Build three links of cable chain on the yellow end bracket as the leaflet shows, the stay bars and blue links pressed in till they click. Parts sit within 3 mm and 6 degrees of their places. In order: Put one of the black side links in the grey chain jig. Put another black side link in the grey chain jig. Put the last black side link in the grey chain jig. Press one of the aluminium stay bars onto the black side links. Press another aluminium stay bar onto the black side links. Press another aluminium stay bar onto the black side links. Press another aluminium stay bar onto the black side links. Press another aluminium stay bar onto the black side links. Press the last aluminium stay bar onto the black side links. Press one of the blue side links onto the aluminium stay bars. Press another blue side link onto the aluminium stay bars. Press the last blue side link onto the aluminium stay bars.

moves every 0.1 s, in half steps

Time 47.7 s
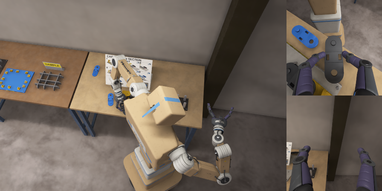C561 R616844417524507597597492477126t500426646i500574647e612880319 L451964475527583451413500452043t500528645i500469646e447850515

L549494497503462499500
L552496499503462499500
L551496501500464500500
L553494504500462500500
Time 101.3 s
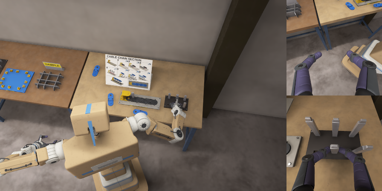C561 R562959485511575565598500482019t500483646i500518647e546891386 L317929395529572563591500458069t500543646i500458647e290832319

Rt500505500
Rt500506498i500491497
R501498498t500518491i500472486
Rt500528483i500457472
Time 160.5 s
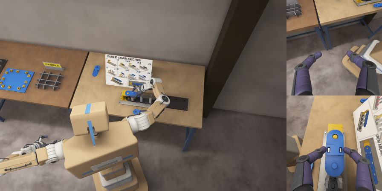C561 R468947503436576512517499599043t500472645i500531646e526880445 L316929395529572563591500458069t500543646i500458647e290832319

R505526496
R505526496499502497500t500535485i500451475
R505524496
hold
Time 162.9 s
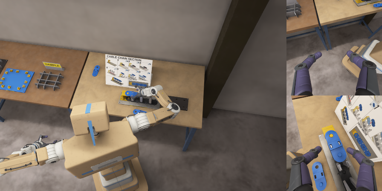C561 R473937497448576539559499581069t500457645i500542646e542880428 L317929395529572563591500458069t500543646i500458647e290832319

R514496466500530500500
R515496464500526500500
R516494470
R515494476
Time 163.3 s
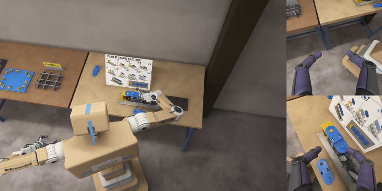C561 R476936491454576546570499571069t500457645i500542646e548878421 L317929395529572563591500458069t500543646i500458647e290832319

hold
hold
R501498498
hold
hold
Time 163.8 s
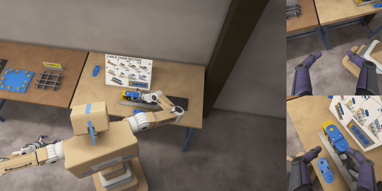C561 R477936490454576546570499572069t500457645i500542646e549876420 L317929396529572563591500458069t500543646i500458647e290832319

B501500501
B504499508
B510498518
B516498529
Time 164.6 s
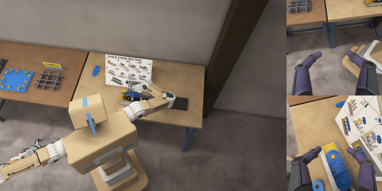C561 R451936510447576538556499583069t500457645i500542646e534877453 L309929389518572567597500475069t500543646i500458647e296832309

B539495572
B541495575
B543495578
B543495579
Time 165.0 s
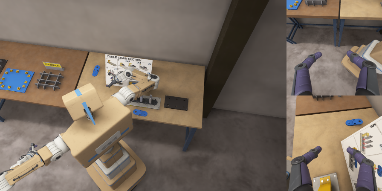C561 R412936529440576524536499593069t500457645i500542646e505877492 L301929380502572569600500497069t500543646i500458647e306832299

B542496576
B541496574
B537495568
B534495562
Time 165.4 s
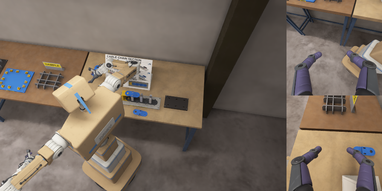C561 R375936538436576512517499598069t500457645i500542646e470876523 L295929370489572568599500517069t500543646i500458647e318832291

B529496553
B523497543
B518497534
B512498521
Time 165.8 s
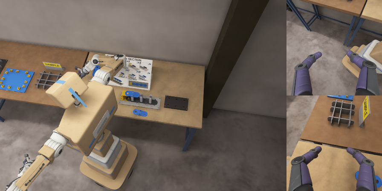C561 R346936540435576502502499600069t500457645i500542646e446876538 L293929362479572566595500531069t500543646i500458647e326832287

B506499511
hold
hold
hold
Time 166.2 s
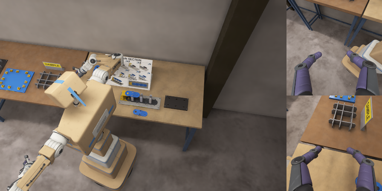C561 R341936539435576501499499600069t500457645i500542646e442876540 L293929360477572565594500534069t500543646i500458647e328832287

hold
hold
hold
hold
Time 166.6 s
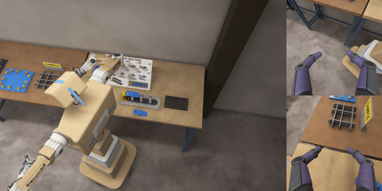C561 R341936539435576501499499600069t500457645i500542646e442876540 L293929360477572565594500534069t500543646i500458647e327832287

R515506509500502500500
R529516518500506500500
R538522523500518500500
R542524528500530500500
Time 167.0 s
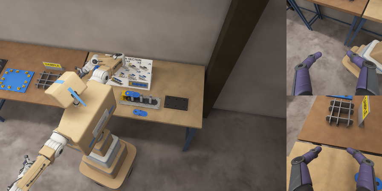C561 R346939543435576504506499600069t500457645i500542646e446875539 L293929360477572565594500534069t500543646i500458647e328832287

R540524527500536500500
R536522522500536500500
R533520520500538500500
R531518519502540501500
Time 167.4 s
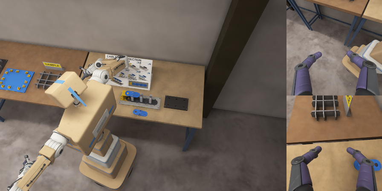C561 R354945548439576521532500595069t500457645i500542646e452878534 L293929360477572565594500534069t500543646i500458647e328832287

R528518519502540501500
R526516518501538498500e510540464
R526516518501538498500e507556450
R525514517500536500500e504566435
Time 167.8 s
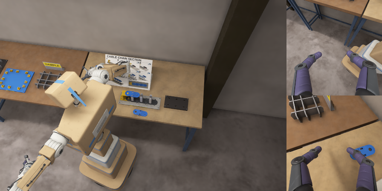C561 R360949553448576538558499581069t500457645i500542646e455887525 L293929360477572565594500534069t500543646i500458647e327832287

R522512518500536500500e497568428
R521512520502538501500e489564426
R520512521502538501500e482552440
R522512522501540498500
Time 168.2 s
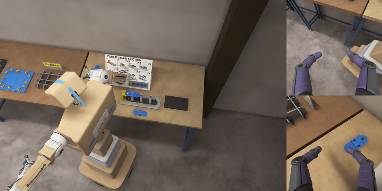C561 R364952558459576550578500563069t500457645i500542646e453900511 L293929360477572565594500534069t500543646i500458647e327832287

R520512524501538498500
R519510526502538501500
R518508528502538501500
R519508530500538500500
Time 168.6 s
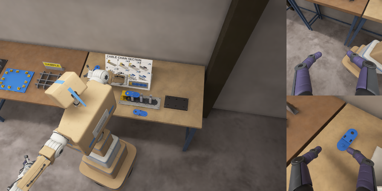C561 R369955563475577559592500538069t500457645i500542646e448902512 L293929360477572565594500534069t500543646i500458647e327832287

R517508534500538500500
R514506534503538499500
R512506538501538498500
R513506541500538500500
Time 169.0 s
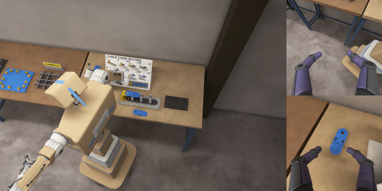C561 R372957570491576564599500514069t500457645i500542646e440902518 L293929360477572565594500534069t500543646i500458647e328832287

R512508542500538500500
R513510545500538500500e441512504
R513518545500536500500e437514497
R510526541500532500500
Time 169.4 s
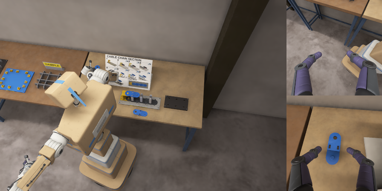C561 R375960580511577563599500483069t500457645i500542646e428904518 L293929360477572565594500534069t500543646i500458647e328832287

R508528529500518500500
R506526513500506500500e473512483
R504518505
hold
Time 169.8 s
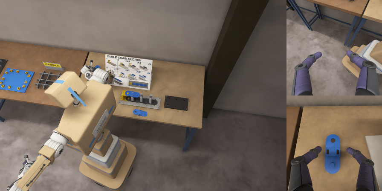C561 R376966584517577562597500474069t500457645i500542646e421906516 L293929360477572565594500534069t500543646i500458647e328832287

hold
hold
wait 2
R502500501
hold
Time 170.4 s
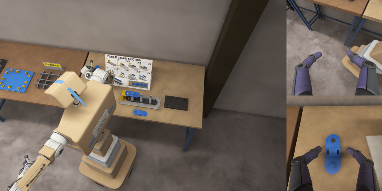C561 R376966584516577562597500475069t500457645i500542646e421907516 L293929360477572565594500534069t500543646i500458647e328832287

hold
hold
R497504493
R491510488502498501500
R492506490
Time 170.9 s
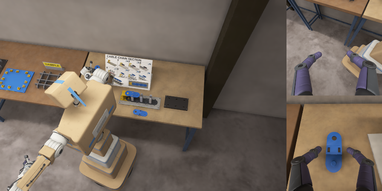C561 R375968583516577562597500475069t500457645i500542646e420907515 L293929360477572565594500534069t500543646i500458647e328832287

R498500496500498500500
hold
hold
R502508504t500505500i500495500
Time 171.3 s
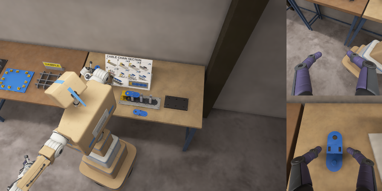C561 R374968583516577562597500476068t500457646i500542646e420907515 L293929360477572565594500534069t500543646i500458647e327832287

R504518505
R504522505t500505500i500495500
R504520505t500505500i500495500
Rt500505500i500495500
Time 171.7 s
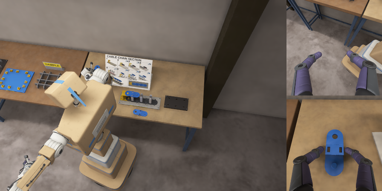C561 R375973584516577562597500476057t500463646i500537646e418908513 L293929360477572565594500534069t500543646i500458647e328832287

Rt500504500i500495500
R503500499t500504500i500495500
Rt500504500i500495500
Rt500504500
Rt500500501i500499500
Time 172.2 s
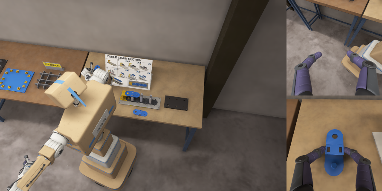C561 R375973584516576563597500476048t500469646i500533647e418908513 L293929360477572565594500534069t500543646i500458647e327832287

R502500501t500512497i500480495
Rt500525491i500462485
Rt500535485i500451475
hold
R503496499t500535485i500451475
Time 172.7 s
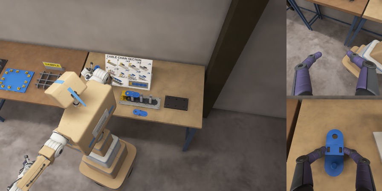C561 R374973584515577562597500476043t500471645i500530646e418908513 L293929360477572565594500534069t500543646i500458647e328832287

R503482499500498500500
R500466500502494501500
R494456494500484500500
R486454485500474500500
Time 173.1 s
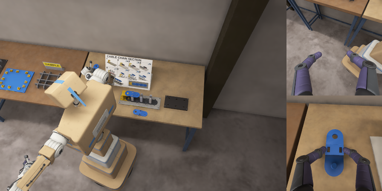C561 R373966583510577564599500484043t500471645i500530646e422907514 L293929360477572565594500534069t500543646i500458647e327832287

R479468473500468500500
R475482468500464500500
R474490470500464500500e533502487
R474492470499462502500e533504485
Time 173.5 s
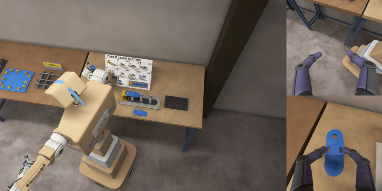C561 R367962576493576564599500511043t500471645i500530646e430907513 L293929360477572565594500534069t500543646i500458647e328832287

R474492473501464503500
R476490474502462501500
R478488475500464500500
R478486475499464502500
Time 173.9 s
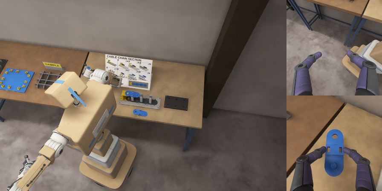C561 R361961571476576560593500537043t500471645i500530646e436908509 L293929360477572565594500534069t500543646i500458647e328832287

R478484475499462502500
R480482476500462500500
R480482476500464500500e508500491
R478480478499462502500e504498498
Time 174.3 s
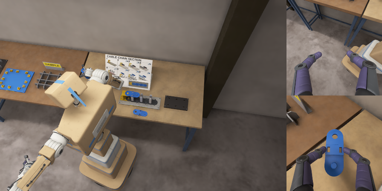C561 R355957565460576551579500562043t500471645i500530646e439909505 L293929360477572565594500534069t500543646i500458647e328832287

R480478479499462502500e500498504
R478476478500464500500
R477476477498464499500
R477474477497464501500
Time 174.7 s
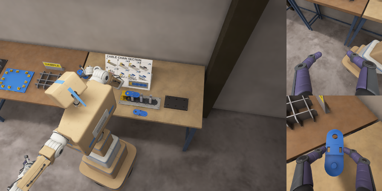C561 R350952559448576539559499581043t500471645i500530646e439908507 L293929360477572565594500534069t500543646i500458647e328832287

R475470476497462501500
R473468475499462502500
R469464474500464500500
R465460472498464499500
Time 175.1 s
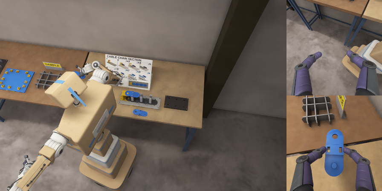C561 R343946553440576524535499593043t500471645i500530646e435906514 L293929360477572565594500534069t500543646i500458647e328832287

R464454474497468501500
R467452478497474501500
R473458483500484500500
R480468490
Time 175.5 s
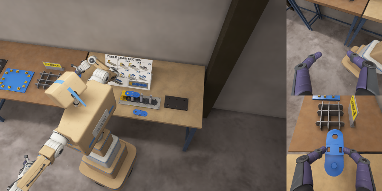C561 R336937549437576514520499598043t500471645i500530646e429902522 L293929360477572565594500534069t500543646i500458647e327832287

R490480497
R498492499
hold
hold
hold
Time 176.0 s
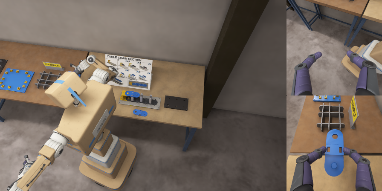C561 R335936548437576513520500598043t500471645i500530646e427901523 L293929360477572565594500534069t500543646i500458647e328832287

B496499497
B488498492
B479498487
B471497482
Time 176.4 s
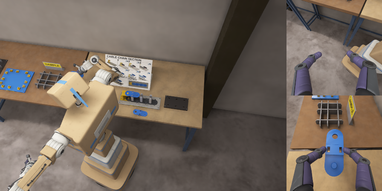C561 R342936548437576515522500597043t500471645i500530646e435901521 L296929361478572566595500532069t500543646i500458647e330832287

B463496476
B455495471
B448495467
B444495464
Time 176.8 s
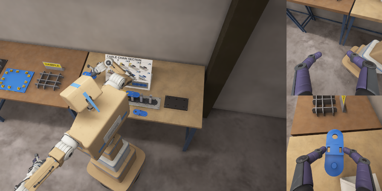C561 R377936545439576521532500595043t500471645i500530646e461901511 L312929363485572567597500522069t500543646i500458647e337832286

B438494460
B435494458
B431494455
B431494455
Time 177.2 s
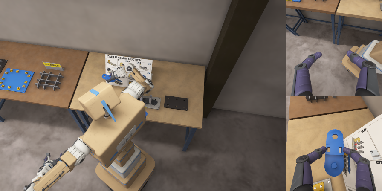C561 R421936536442576528544500590043t500471645i500530646e499901492 L333929364494572569600500509069t500543646i500458647e347832284

B428493454
B431494456
B433494457
B436494458
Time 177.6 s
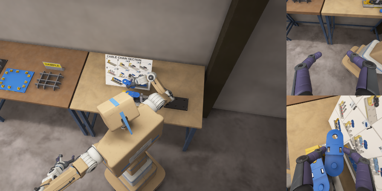C561 R465936520446576536555500583043t500471645i500530646e537901466 L355929361503572569600500496069t500543646i500458647e359832281

B440494461
B444495464
B451495469
B458496473
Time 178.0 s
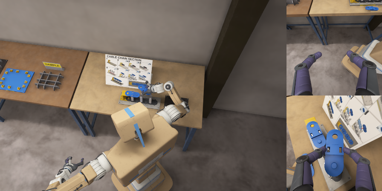C561 R497936504450576541563500577043t500471645i500530646e564901442 L372929357510572569599500486069t500543646i500458647e368832277

B465496477
B473497483
B481498488
B491499494
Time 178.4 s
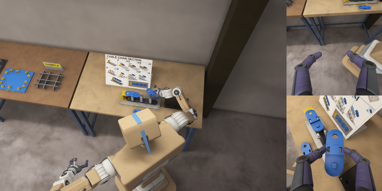C561 R512936496452576544567500574043t500471645i500530646e577901429 L379929355513572568598500481069t500543646i500458647e372832275

hold
hold
hold
hold
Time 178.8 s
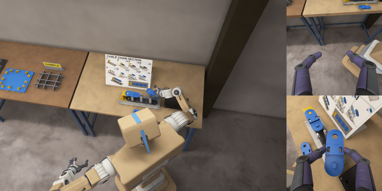C561 R511936496452576544567500574043t500471645i500530646e578901428 L379929356513572568598500481069t500543646i500458647e372832275

hold
R486498501500498500500
R466498505500494500500
R454498507500482500500
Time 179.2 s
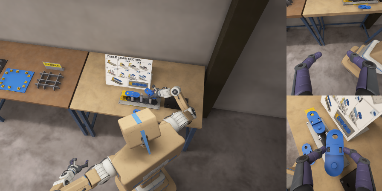C561 R508936497451576543566500576043t500471645i500530646e575901430 L379929355513572568598500481069t500543646i500458647e372832275

R454500507500470500500e481482540 L500498500
R458500507500464500500e488470547
R463498508499462502500e491464550
R463498508499462502500e483462551
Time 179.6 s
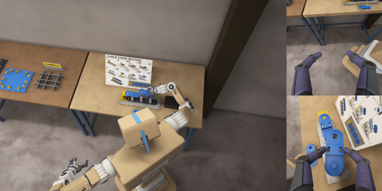C561 R496937499441576527542500591043t500471645i500530646e572896439 L379929355513572568598500481069t500543646i500458647e372832275

R463502508500462500500e471466548
R461508507500464500500e464468544
R465514504500470500500e463470538
R479520504500482500500e477482519
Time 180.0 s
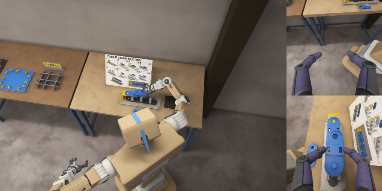C561 R488940500437577512519500598043t500471645i500530646e565889449 L379929356513572568598500481069t500543646i500458647e372832275

R493522500e487496506
R501514498e494504499
R504504498
hold
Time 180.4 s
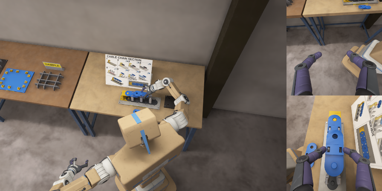C561 R488943500437577511517500598043t500471645i500530646e564889449 L379929355513572568598500481069t500543646i500458647e372832275

R501498498
hold
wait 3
R504498498
R504496498
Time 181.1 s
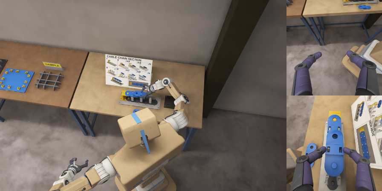C561 R488943500437577511517500598043t500471645i500530646e563889449 L379929355513572568598500481069t500543646i500458647e372832275

R504496498
hold
hold
hold
R502502497
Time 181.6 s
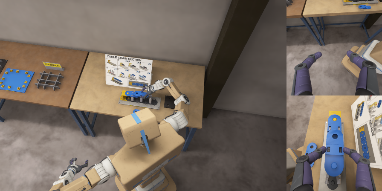C561 R488943500437577511518500598043t500471645i500530646e564889449 L379929355513572568598500481069t500543646i500458647e372832275

R503508495501498503500
R503512495
R504512498
R500506496
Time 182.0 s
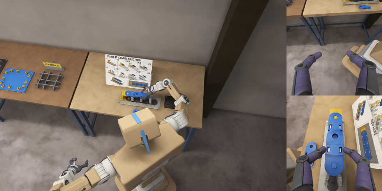C561 R488946499436576511517500599043t500471645i500530646e564890448 L379929355513572568598500481069t500543646i500458647e372832275

R499502495
R500498500
R501500503
R502502501
